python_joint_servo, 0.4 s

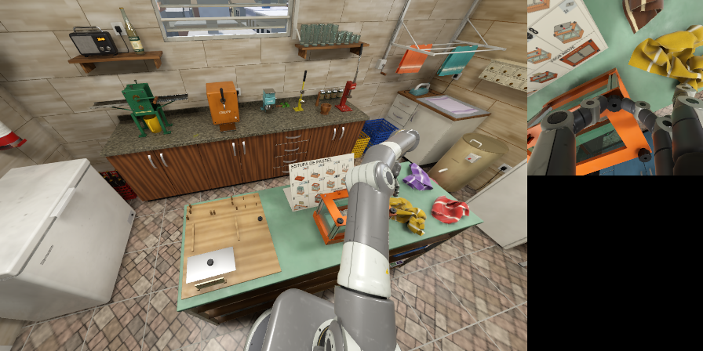R joints -8 69 -52 49 20 93 30, 786 -154 239, 0 -2 -100, 4 -100 2, 18, tips 0 -23 175, 30 101 174, 0 19 177, -30 95 176. Torso joints 924. Base. Camera 17 185 935, 66 24 -72, 34 -94 0
arm.servo_j([-0.135, 1.200, -0.909, 0.856, 0.345, 1.627, 0.531])
arm.gripper.move(0.018)
arm.move_thumb(0.000, -0.023, 0.175)
arm.move_index(0.030, 0.101, 0.174)
arm.move_middle(0.000, 0.019, 0.177)
arm.move_ring(-0.030, 0.095, 0.176)
torso.move(0.924)
base.move(0.000, 0.000, 0.000)

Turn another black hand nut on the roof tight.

arm.servo_j([-0.166, 1.261, -1.066, 0.843, 0.452, 1.716, 1.331])
arm.gripper.move(0.004)
arm.move_thumb(0.000, -0.010, 0.171)
arm.move_index(0.030, 0.107, 0.170)
arm.move_middle(0.000, -0.001, 0.169)
arm.move_ring(-0.030, 0.096, 0.176)
